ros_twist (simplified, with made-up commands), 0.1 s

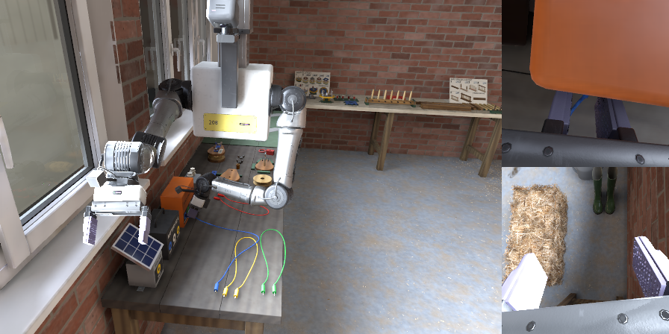R 825 -116 491, 70 12 -71, 18 -98 1, 94. L 65 -173 70, 0 -39 -92, -100 -2 1, 26. Base. Camera 1369 198 919, -91 -8 -42, -10 99 3

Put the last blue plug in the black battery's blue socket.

right_twist: {linear: {x: 0.000, y: 0.000, z: 0.000}, angular: {x: 0.00, y: 0.00, z: 0.00}}
right_gripper: {position: 0.094}
left_twist: {linear: {x: 0.113, y: 0.094, z: 0.051}, angular: {x: 0.04, y: 0.02, z: 0.50}}
left_gripper: {position: 0.026}
cmd_vel: {linear: {x: 0.000, y: 0.000}, angular: {z: 0.00}}
